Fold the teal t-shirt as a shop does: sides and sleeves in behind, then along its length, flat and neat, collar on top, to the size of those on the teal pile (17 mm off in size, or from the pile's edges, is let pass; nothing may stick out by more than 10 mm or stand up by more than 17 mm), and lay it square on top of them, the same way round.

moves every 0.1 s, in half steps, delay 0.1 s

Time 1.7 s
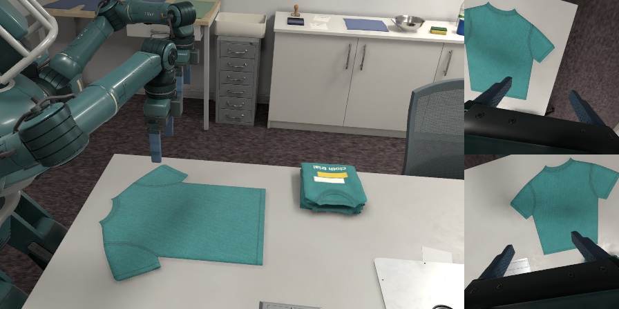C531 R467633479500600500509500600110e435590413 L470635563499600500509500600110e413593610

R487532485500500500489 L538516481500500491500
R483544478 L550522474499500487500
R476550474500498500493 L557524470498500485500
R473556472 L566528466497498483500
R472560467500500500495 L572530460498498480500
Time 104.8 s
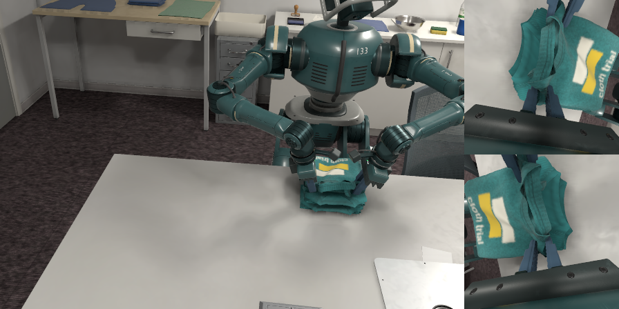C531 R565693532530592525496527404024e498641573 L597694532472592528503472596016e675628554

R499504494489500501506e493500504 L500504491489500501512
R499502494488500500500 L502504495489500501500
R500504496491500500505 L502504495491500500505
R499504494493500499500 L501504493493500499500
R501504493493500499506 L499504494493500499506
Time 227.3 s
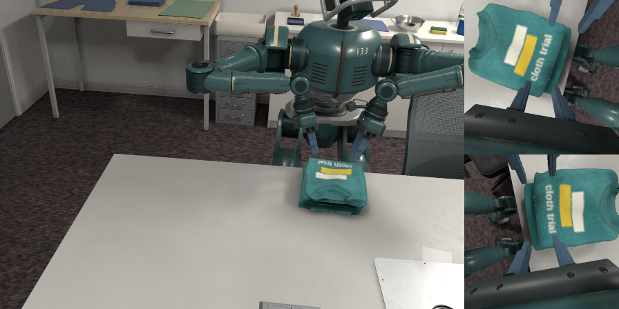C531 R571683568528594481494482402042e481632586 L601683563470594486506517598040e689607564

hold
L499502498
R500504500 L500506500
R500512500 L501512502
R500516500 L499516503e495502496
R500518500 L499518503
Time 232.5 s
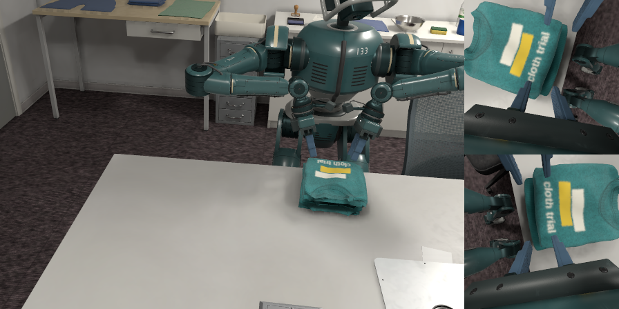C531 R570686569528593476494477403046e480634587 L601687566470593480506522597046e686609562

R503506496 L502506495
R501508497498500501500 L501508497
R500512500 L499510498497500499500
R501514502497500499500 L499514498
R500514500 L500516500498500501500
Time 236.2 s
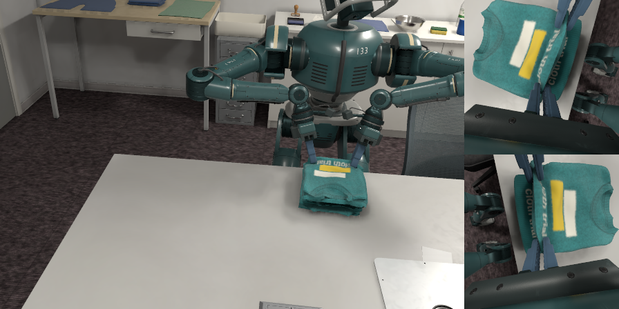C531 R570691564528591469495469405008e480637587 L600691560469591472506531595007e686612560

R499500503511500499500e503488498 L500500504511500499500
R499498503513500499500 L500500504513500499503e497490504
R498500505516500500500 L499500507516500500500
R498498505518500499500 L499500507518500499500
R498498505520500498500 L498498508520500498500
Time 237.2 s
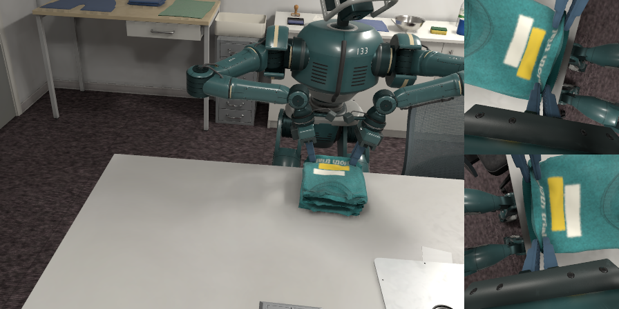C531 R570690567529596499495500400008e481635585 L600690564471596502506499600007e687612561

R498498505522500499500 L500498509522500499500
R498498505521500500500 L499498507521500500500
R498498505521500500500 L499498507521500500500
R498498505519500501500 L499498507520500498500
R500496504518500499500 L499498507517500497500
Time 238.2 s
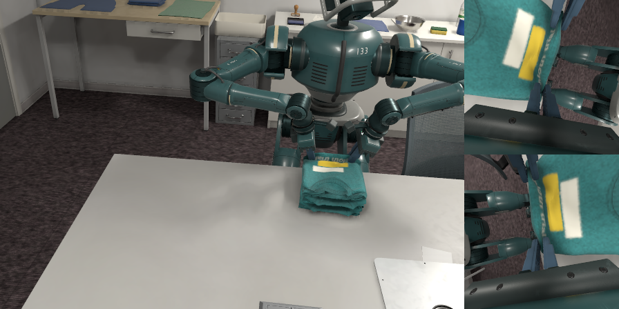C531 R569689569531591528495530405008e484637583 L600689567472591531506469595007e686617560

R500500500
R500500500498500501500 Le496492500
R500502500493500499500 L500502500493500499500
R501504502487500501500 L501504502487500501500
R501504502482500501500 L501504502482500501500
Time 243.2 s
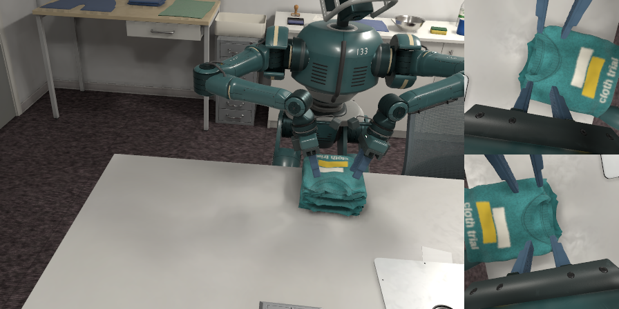C531 R567682531531594488494490401033e488631579 L594682531466594492506510599033e682611559

R499510469 L495510471500500500500
R499510478 L497510479
L499506489
hold
R500500500
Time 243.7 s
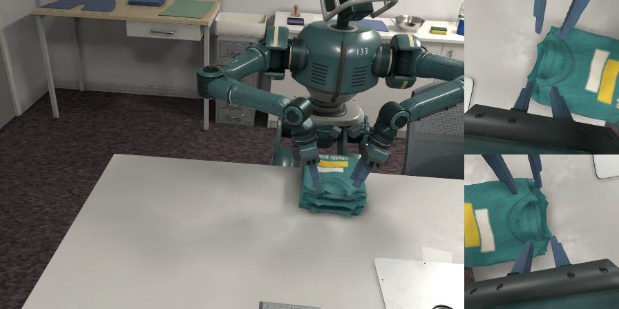C531 R566684526532594488495490401033e489632578 L593684526466594492506510599033e680613558

hold
R500500500500500500496 L500500500501500502492
R501504502498500501500 L500504500
R501508502496500500500 L501510502e497496499
R499512503493500499500 L501514502502500499500e496500497
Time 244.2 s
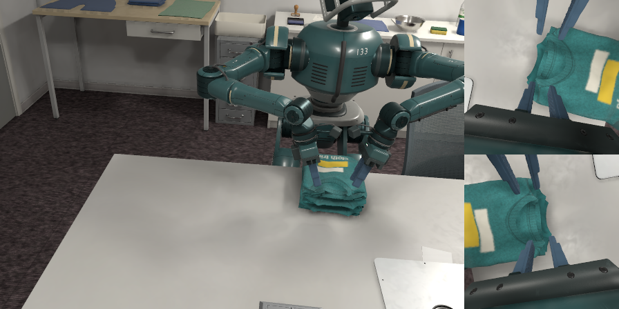C531 R566685526532594487495488401029e489632578 L594685526465593493506510599025e680613558

R499514503493500499500 L499514503503500498500e496504497
R498516501491500500500 L501518502504500500500
R498518501491500500500 L501518502
R501516502491500500500 L501516502503500501500
R500514504491500500500 L499516503504500500500
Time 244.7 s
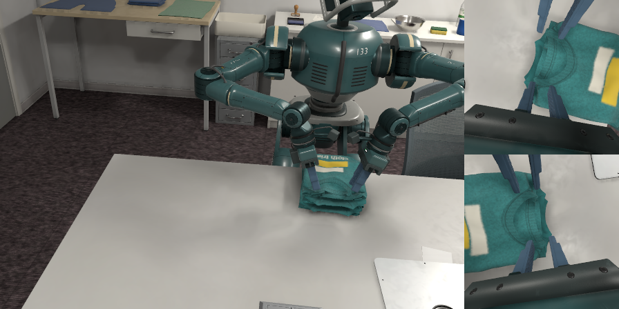C531 R566689526531593479495480402029e487634580 L594690527465594496506507600025e679615557

R499512503493500499500 L499514503
R498510501496500500500 L501510502
R500506500 L500506500
hold
hold
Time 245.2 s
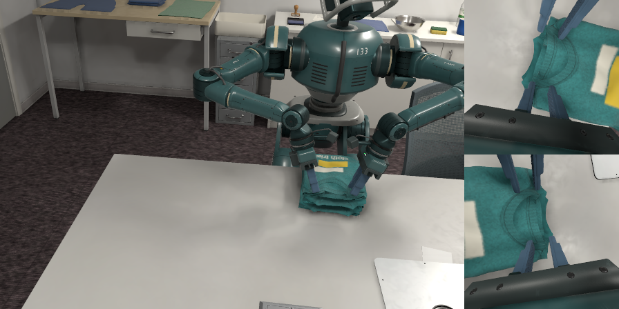C531 R566691527531592476495476403029e486635581 L593692527465594497506506600025e679617557

hold
R499502498513500499500 L500500500504500500500
R499504498525500500500 L500502500509500500500
R502504499527500499500 L500502500509500500500
R503504501522500499494 L500502500504502500495
R499502503515500498500 L501500502
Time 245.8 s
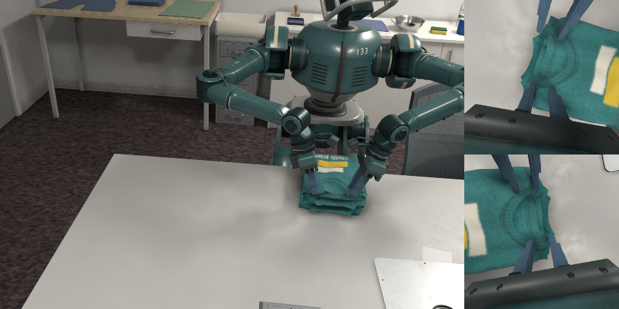C531 R566692526532594491494492400029e490636577 L594692527466594502506500600025e678618556

R500500504506500499492 L500500504502500499490
R500500504 L500500504
R500500504498500501494 L500500504500500500497
R498502505497500502500 L500500504
R498500505496500500497 L500500504500500500497
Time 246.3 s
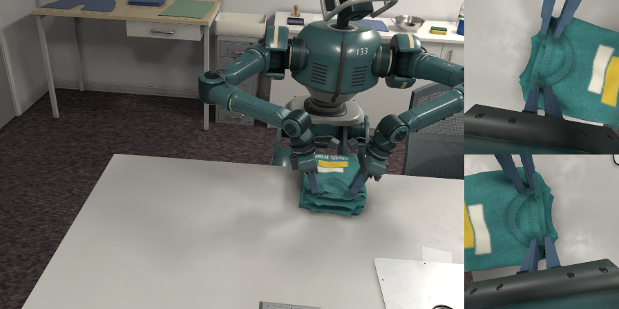C531 R566692528532594495494496400012e490636578 L594692528466594502506500600012e678618556

R500500504496500500500 L500500504
R501500506496500500497 L500500504500500500497
R501502506 L500500504
R500502504 L500500504
R500502504 L500502504
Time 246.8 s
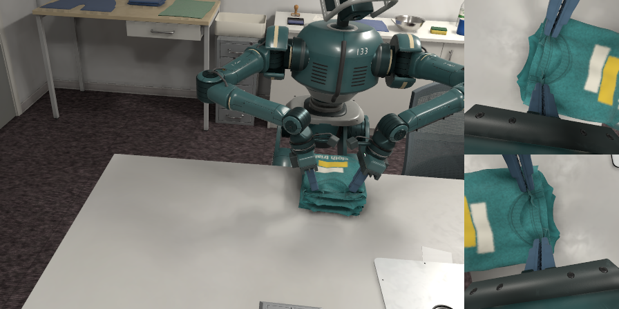C531 R566692529532594491494493400003e489636579 L594692530466594502506500600002e679618556

R500502504 L502502503
L501500502
hold
hold
R500500500
R499498498504500500500 L501498497502500499500
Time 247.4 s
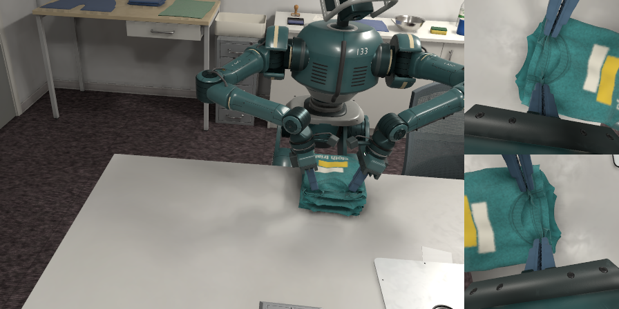C531 R566692530532594491494493400003e489636579 L594692530466594502506500600002e679617556

R500496496509500500500 L501494497504500500500
R501492493513500499500 L498492497507500501500
R501490493513500499500 L500490496507500501500
R500490496513500499500 L500490496506500499500
R501492497512500500500 L500492496506500499500
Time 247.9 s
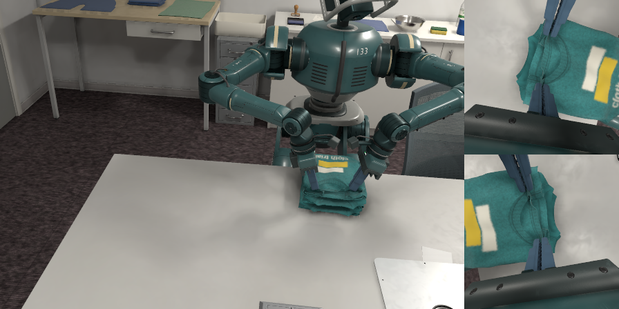C531 R566690528533594501494503400003e492635576 L594690529466594507506495600002e678618556

R501496497
hold
hold
hold
R499500498502500499500 L499500498503500501500
R500500496504500500500 L501500497504500500500
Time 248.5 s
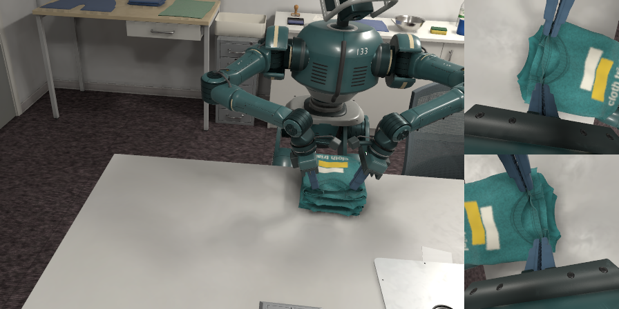C531 R566689528533594505494507400003e493635576 L594689529466594509506492600002e677618556

R500502496507500501500 L500502496506500499500
R502502495507500501500 L499502494507500501500
R501502493509500500500 L501500493507500501500
R499500494509500500500 L503500494509500500500
R501500493509500500500 L501502493511500499500
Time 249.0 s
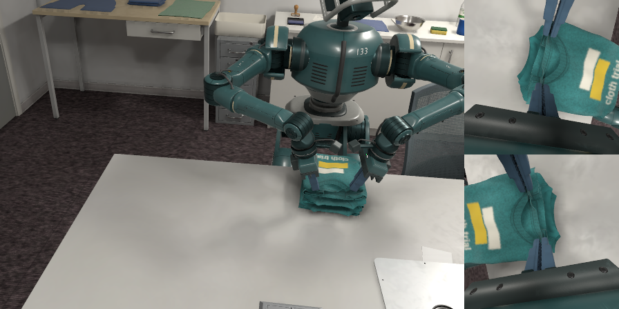C531 R566690527533594511494514401003e496636574 L594690527466593515506486599002e676620555

R501502493511500499500 L501502493511500499500
R501502493509500500500 L501500493509500500500
R500502496509500500500 L500500491509500500500
R499502494509500500500 L501500493509500500500
R499502494507500501500 L502502495507500501500
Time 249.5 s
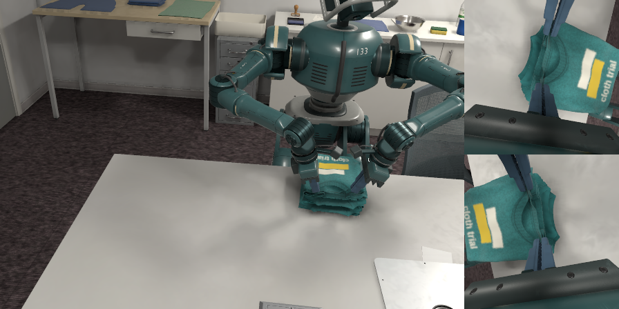C531 R566690525534592520495523403003e500637571 L594690525467591524506477597002e672623554

R502500495504500500500 L502500495506500499500
R500500496504500500500 L502500495506500499500
R499502498504500500500
hold
R500500500
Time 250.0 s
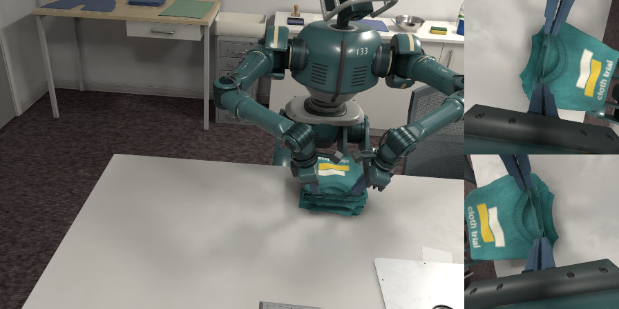C531 R566690524534591524495528404003e502637570 L594690524467590529506472596002e671624553

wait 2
R500502500 L500502500
R500504500 L500504500502500499500
R500504500503500501500 L500506500
R499504498503500501506 L499506498502500499506
R500504496500500500500 L500506496498500501500
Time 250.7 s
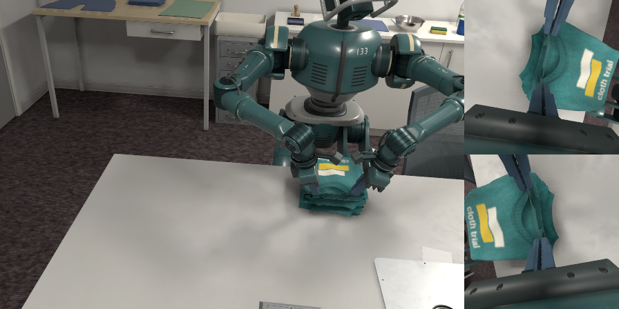C531 R566691524534591525495529404003e503637570 L594691524468590529506471596003e670625553

R499504494496500500511 L499504494496500500507
R501502493493500499500 L501502493494500501500
R501500493493500499508 L501500493494500501508
R500500491494500501500 L500500491493498499500
R500502491494500501507 L500502491493500499507
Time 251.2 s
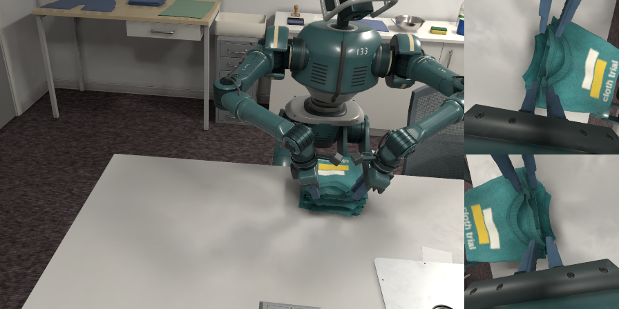C531 R566692522534592521495524403022e502637570 L594692522467591525506475597022e670624553

R501502493493500499500 L499502494494500501500
R499502494493500499507 L499502494494500501507
R498500492494500501500 L500500491493500499500
R500500491494500501500 L500500491
L500500496498500501500
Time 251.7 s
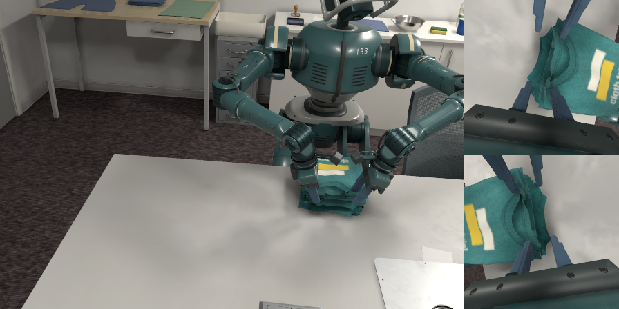C531 R566692520533593515494518402036e502637570 L594692520467592519506482598036e671624553

L500500500498500501500
L500500500
hold
hold
R499494498499500498500 L496498497499500498500
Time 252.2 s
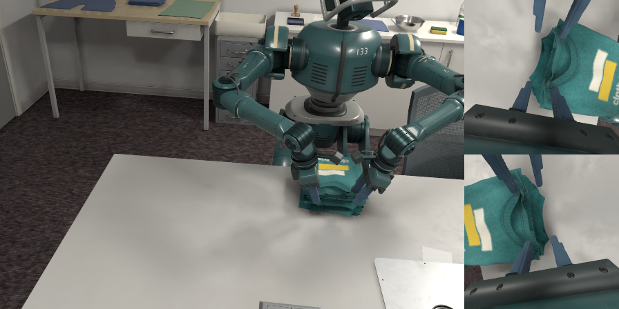C531 R566692520533593514495517402036e502637570 L594692520467592519506482598036e671624553

R496488497498500497500 L493498495500500496500
R495486498497502495500 L491498491497500495500
R495488498497502495500 L491498489495502496500
R497488499497500495500 L491500489494502494500
R496488497497500495500 L491502489493500495500
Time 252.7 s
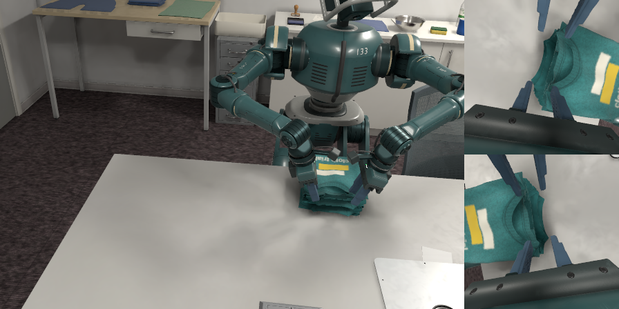C531 R565689519537592512494515401036e499636572 L592692518470594517506485599036e666622552

R493488499 L493504488494500497500
R494488501496500497500 L495506487494500497500
R496488500496500497500 L498508488
R495488498496500497500 L499506487
R496486500497500499500 L498502485
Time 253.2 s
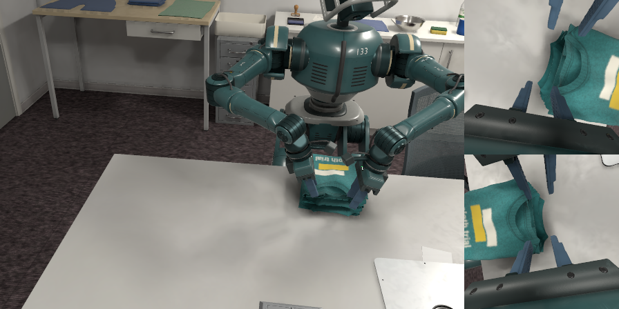C531 R563686519540591509495512401036e496636574 L590693514473596512506489599036e663623552

R497486502497500502500 L498494485
R498486501497500502500 L501488490
R498488501497500502500 L503484494498500501500
R499488503497500502500 L504480495497500504500
R500486504497500502500 L504480500e512480505
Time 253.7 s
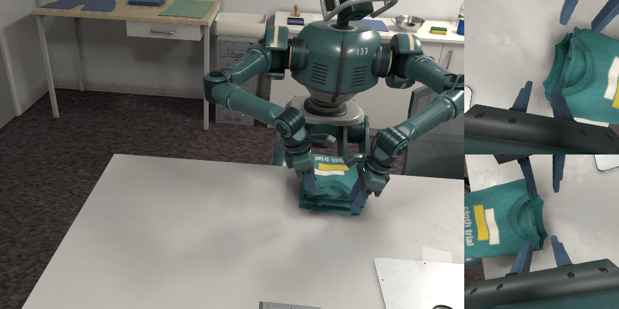C531 R563682519538592506495509401036e494634574 L591691511473596511506490599036e663622552

R500486504497500502500 L505482504498500501500e508482502
R500488504497500502500 L503482505497500502500
R499494503 L503490505
L503496501
hold
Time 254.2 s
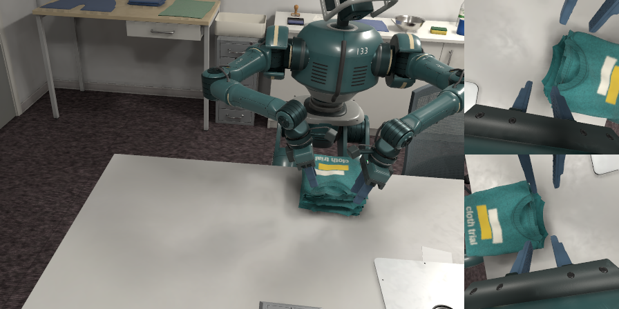C531 R563679520537593503494506400036e493632575 L592686512471595509506492600036e666619552

hold
R501494502498500501500 L502492503
R503490505497500502500 L504486507498500501500
R502488508495500503500 L505482509
R502488508495500503500 L504482507498500501500
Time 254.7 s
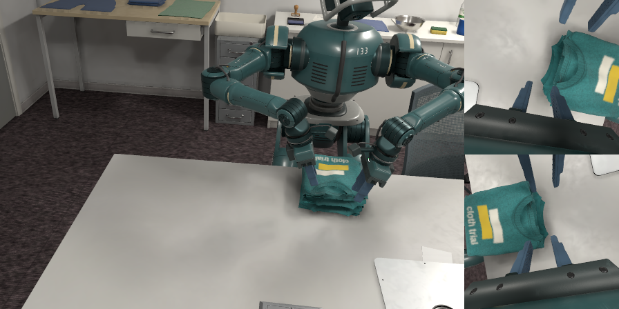C531 R563678521536593502494504400036e493631575 L592684513470595509506493600036e668617553

R504490507497500504500 L504484507498500501500
R504492507497500504500 L505486509498500501500
R505492509497500504500 L506486510498500501500
R508492509497500504500 L504486511498500501500
R508494509 L504488511498500501500
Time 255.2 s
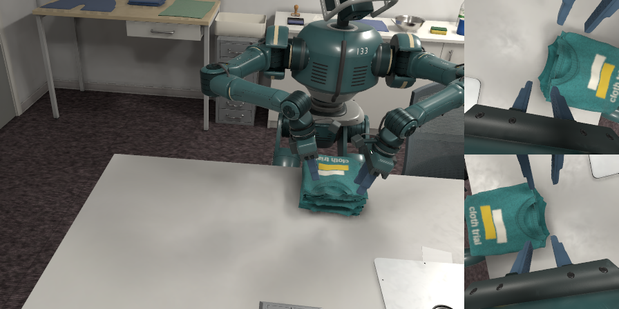C531 R564675523533594499494501400036e492629575 L594680515470595507506495600036e671615554

R507496508499500503500 L504490511498500501500
R505496504499500503500 L504490511496500500500
L502490512
R500500500 L502492512
L504492511498500501500
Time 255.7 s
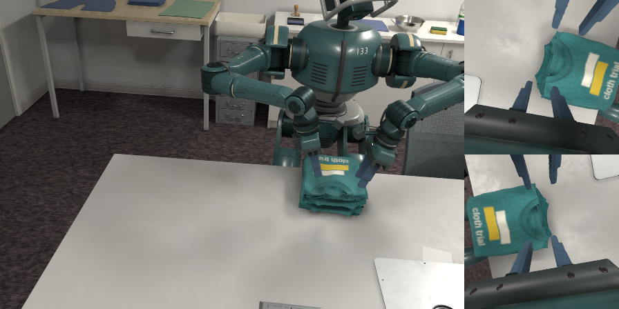C531 R565674524531595498494500400036e493628575 L594677519469595504506497600036e675612556

L504490511497500499500
L502490512497500499500
L501492511
L502494508498500501500
L502496503
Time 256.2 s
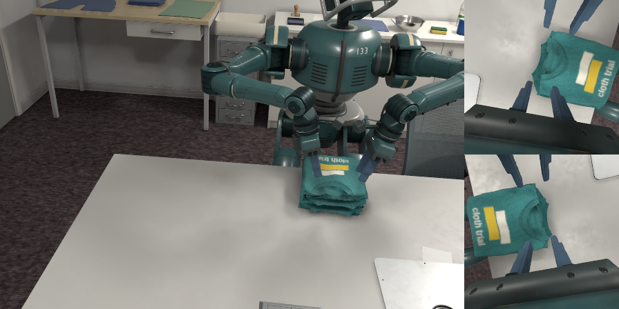C531 R565674524531595498494500400036e493628575 L595675522469595503506499600036e677610557

L501500502
hold
hold
R501500522498500501500 L503500521499500498500
R502502545497500502503e478492514 L506500543497500499503
R503502558497500502500e474492519 L506500556495500498500
